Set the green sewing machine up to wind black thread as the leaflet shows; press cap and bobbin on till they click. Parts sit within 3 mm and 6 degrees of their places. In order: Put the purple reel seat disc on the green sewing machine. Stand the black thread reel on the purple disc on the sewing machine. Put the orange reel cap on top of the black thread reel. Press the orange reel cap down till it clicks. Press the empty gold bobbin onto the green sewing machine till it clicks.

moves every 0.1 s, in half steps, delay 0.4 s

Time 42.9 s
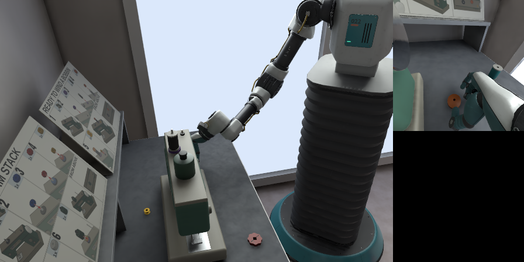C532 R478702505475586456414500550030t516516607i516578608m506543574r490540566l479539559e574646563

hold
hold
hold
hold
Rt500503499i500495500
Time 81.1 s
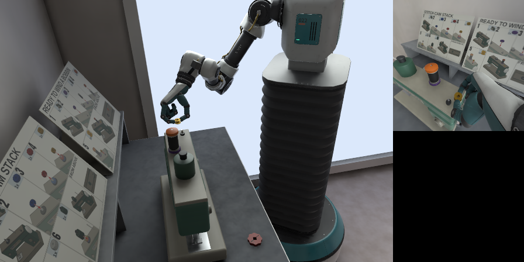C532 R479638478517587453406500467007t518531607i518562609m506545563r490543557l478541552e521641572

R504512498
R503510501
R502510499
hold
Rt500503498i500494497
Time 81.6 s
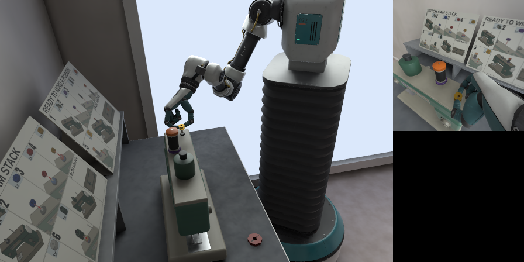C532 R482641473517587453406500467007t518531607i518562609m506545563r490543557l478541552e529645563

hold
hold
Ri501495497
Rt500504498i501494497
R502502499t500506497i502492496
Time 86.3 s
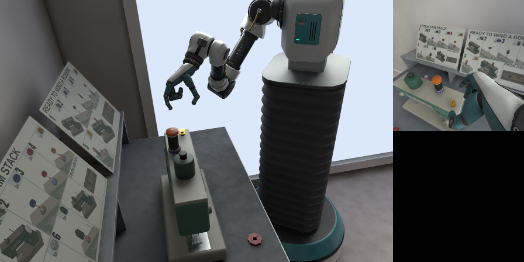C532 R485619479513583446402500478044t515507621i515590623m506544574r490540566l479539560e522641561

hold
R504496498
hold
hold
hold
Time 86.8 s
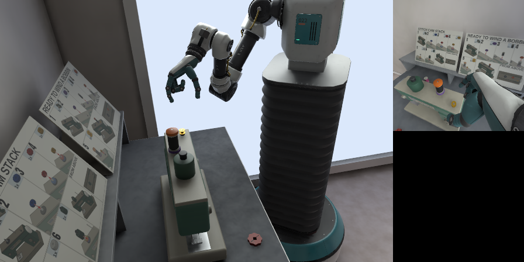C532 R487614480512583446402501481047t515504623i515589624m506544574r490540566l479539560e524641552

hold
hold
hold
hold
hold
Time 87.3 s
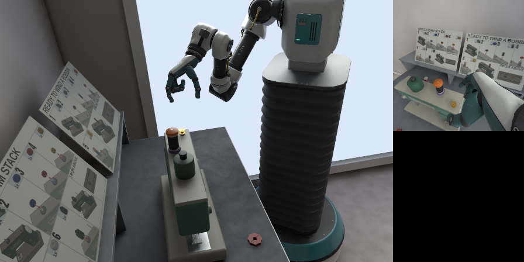C532 R487614479512583446402501481047t515504623i515589624m506544574r490540566l479539560e524641552

hold
hold
hold
hold
hold
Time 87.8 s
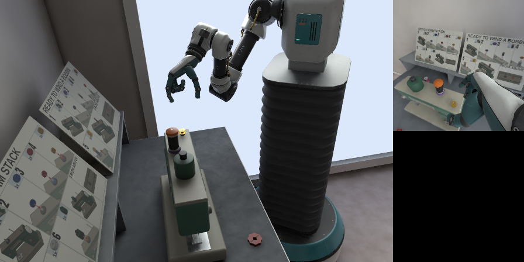C532 R487614479512583446402501481047t515504623i515589624m506544574r490540566l479539560e524641552

done
